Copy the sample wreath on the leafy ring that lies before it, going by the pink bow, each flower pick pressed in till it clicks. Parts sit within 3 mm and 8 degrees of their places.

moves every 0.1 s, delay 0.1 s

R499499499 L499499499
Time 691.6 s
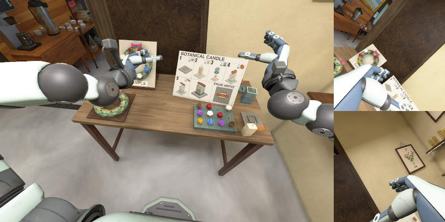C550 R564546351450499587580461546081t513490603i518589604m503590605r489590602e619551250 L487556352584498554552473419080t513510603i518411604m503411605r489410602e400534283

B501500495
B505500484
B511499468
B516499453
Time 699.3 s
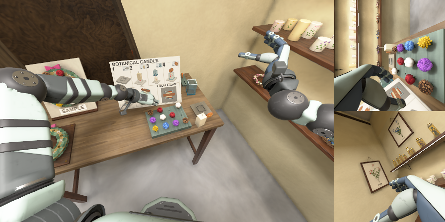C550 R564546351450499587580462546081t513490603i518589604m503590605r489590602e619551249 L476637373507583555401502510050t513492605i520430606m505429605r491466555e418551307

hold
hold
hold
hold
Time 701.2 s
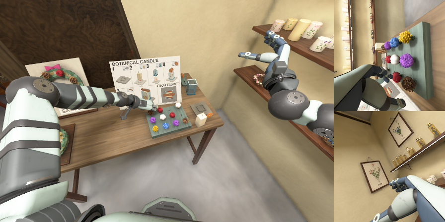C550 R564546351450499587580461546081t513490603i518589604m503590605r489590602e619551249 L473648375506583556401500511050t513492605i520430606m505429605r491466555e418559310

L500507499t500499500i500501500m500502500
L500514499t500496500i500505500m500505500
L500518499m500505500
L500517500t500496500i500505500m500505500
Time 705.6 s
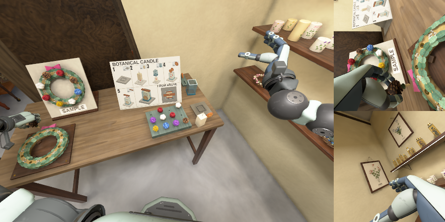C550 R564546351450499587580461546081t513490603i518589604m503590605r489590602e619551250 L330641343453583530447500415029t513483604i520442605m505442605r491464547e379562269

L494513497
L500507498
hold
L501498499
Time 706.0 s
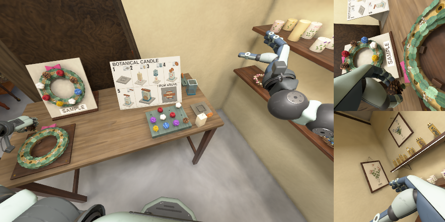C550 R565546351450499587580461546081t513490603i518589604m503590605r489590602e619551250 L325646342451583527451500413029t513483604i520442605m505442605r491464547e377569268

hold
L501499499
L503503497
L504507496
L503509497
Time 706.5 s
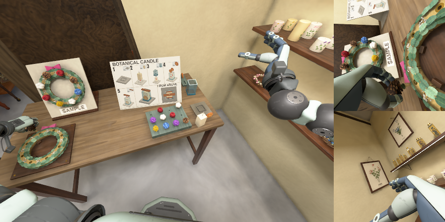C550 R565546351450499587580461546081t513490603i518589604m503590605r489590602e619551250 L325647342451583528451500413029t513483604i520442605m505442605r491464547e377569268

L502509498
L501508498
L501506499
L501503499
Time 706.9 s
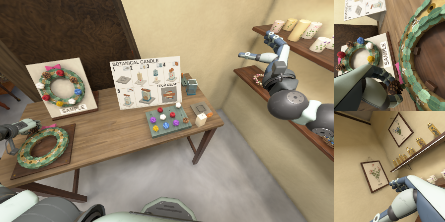C550 R564546351450499587580461546081t513490603i518589604m503590605r489590602e619551250 L325651341451583528451500413029t513483604i520442605m505442605r491464547e377572268

hold
hold
hold
hold
L502498498
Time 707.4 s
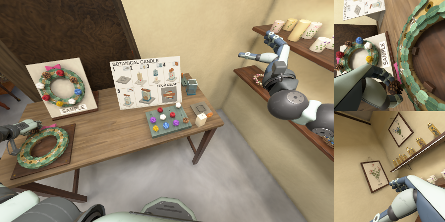C550 R565546351450499587580461546081t513490603i518589604m503590605r489590602e619551250 L325653341451583527451500413029t513483604i520442605m505442605r491464547e377573268

hold
hold
hold
L501501500498500499500t503478494i498514496m500511496
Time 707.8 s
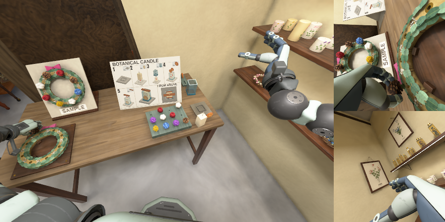C550 R565546351450499587580461546081t513490603i518589604m503590605r489590602e619551250 L326652341451583528451500413029t513483604i520442605m505442605r491464547e377572268

L501504501496500499500t504467488i497519494m500516493
L501505500497500499500t504464486i497521493m500517492
L500505499t504463485
L500506498
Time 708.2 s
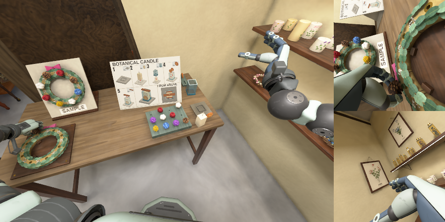C550 R565546351450499587580461546081t513490603i518589604m503590605r489590602e619551250 L326655342452584524451497413028t513483604i520443605m506443605r491464547e377574269

L499507498
L499509498
L498511497
hold
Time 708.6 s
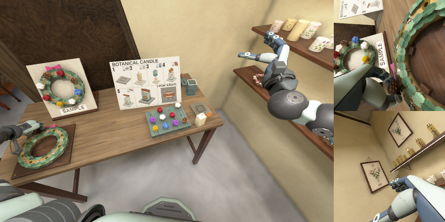C550 R564546352450498587580462546081t513490603i518589604m503590605r489590602e618551251 L324656343452584525451498413027t511483604i520443605m506443605r491464547e376578271

hold
hold
L498509497
L498508497t505466487i498517494m499515494
L500503498t505471490i498515495m499513495
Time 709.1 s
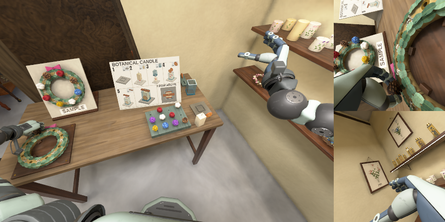C550 R564546352450498587580462546081t513490603i518589604m503590605r489590602e618551251 L324656343452584526451498413027t511483604i520443605m506443604r491464547e376579271

L501497498t504474492i498513496m499511496
L501494498t504477494i499511497m499510497
L501493498t503478494i499510497m499509497
L501493498t502480495m499508497e499497495
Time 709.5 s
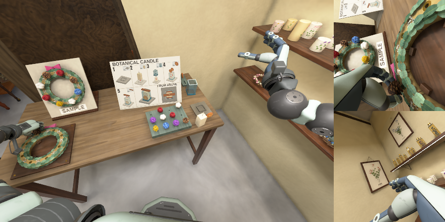C550 R565546352450499587580461546081t513490603i518589604m503590605r489590602e619551250 L326655342453585524451497413028t512484604i520443605m506443605r491464547e377575269

Li498510497e499499497
Lt500482496
Lt500483496m500508497
Lt500487498i499508499m500506498
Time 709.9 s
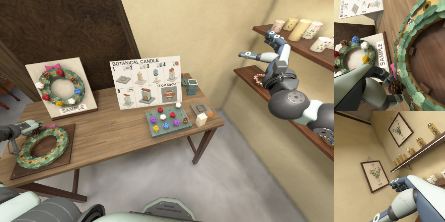C550 R565546351450499587580461546081t513490603i518589604m503590605r489590602e620551249 L326655341453585524451497413029t512483604i521442605m505442605r491464547e377574268

L502497499t500496499i500503499m500502499
L502500499t500500499i500499500m499500500
L502501498t500500499m500499500
Lt499500500m500499500
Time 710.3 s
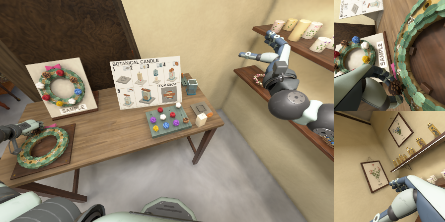C550 R565546351450499587580461546081t513490603i518589604m503590605r489590602e620551249 L326655342452584525451497413031t513485604i521441605m505441605r491464547e377575268

L501499498i500499500m500499500
L501498498t500502500i500497500m500497500
L501494499t500505500i500493500m500493500r500501502
L502489499t500508500i499490500m500490500r500501504
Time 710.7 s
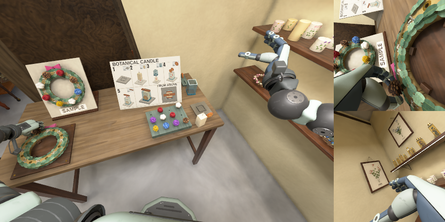C550 R565546351450499587580461546081t513490603i518589604m503590605r489590602e619551250 L325655342452584525451497413035t512486604i521439606m505439605r491464547e377575268

L505481499t500505500r500501504
L510475500500501500500r500501505
L524474504500502500500r500501504
L539479507500504500500r500501504
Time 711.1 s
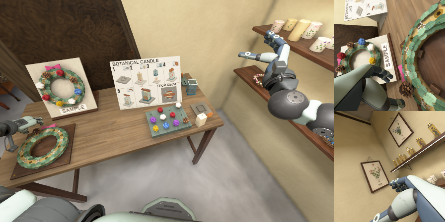C550 R565546351450499587580461546081t513490603i518589604m503590605r489590602e619551250 L328647343453584525450498414050t512492604i520430606m505430605r491466552e377568268

L549484509501505500500r500500502
L553489510500505500500e511470504
L554492512500505500500
L555494513500506500500
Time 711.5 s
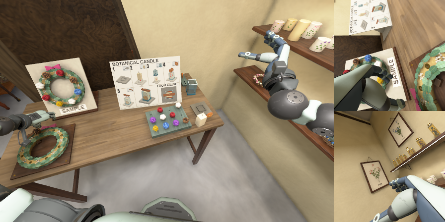C550 R565546351450499587580461546081t513490603i518589604m503590605r489590602e619551250 L348641347454584529444498417050t512492604i520430606m505430605r491466555e381554270

L555495512501506500500
L555495512501505500500
L555496512500505500500
L556497512500506500500e512491513
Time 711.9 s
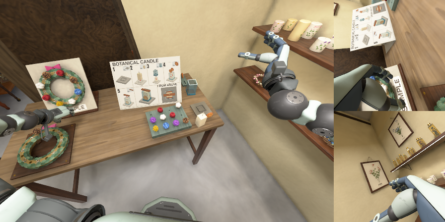C550 R564546351450499587580461546081t513490603i518589604m503590605r489590602e619551250 L371640353456584533438499421050t512492604i520430606m505430605r491466555e387546274

L555497512501506500500e512494514
L554497512501505500500e514494517
L555498513500505500500e517495520
L555498513500505500500e519496521
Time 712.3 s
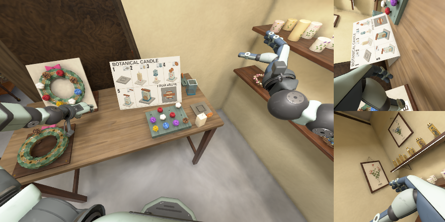C550 R564546351450499587580461546081t513490603i518589604m503590605r489590602e619551250 L394639359459583537432499427050t512492604i520430606m505430605r491466555e392542280

L555498512501505500500e521497522
L555498512501505500500e524497524
L555499512500505500500e526498525
L554499512500505500500
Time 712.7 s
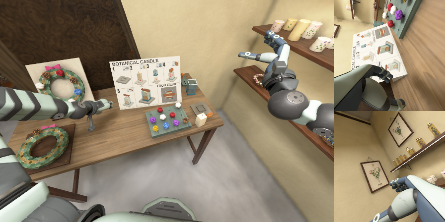C550 R564546351450499587580461546081t513490603i518589604m503590605r489590602e619551249 L418639365461583540427499432050t512492604i520430606m505430605r491466555e401540289

L554499512501505500500
L554499512501506500500
L555499512501506500500
L554500512500505500500
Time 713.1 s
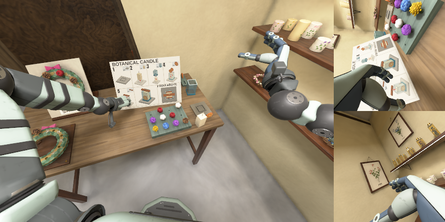C550 R564546351450499587580462546081t513490603i518589604m503590605r489590602e619551249 L438639370464583543423499437050t512492604i520430606m505430605r491466555e414539299

L554500512500505500500
L554500512501505500500
L554500512501505500500e535510515
L553501512501505500500
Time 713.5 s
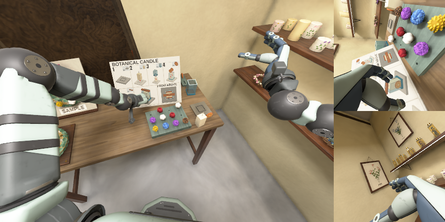C550 R564546351450499587580462546081t513490603i518589604m503590605r489590602e619551249 L464639376468582546418499443050t512492604i520430606m505430605r491466555e430540306

L553502513501505500500
L553502512501505500500
L554502512500506500500
L553504512500506500500
